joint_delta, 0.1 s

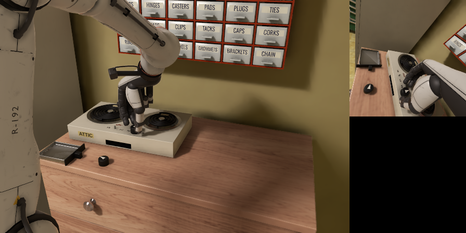R joints -18 9 111 30 53 -95, 527 284 91, -1 1 -100, 31 95 0, 41, tips 21 35 177, 34 97 178, 9 98 178, -14 57 91, -30 55 82. Torso joints 537. Base. Camera 7 -363 505, 66 61 -43, 68 -74 0

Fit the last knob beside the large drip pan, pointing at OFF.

R483441555499478534499t500500500i500500500m500501500r500501502l500500502
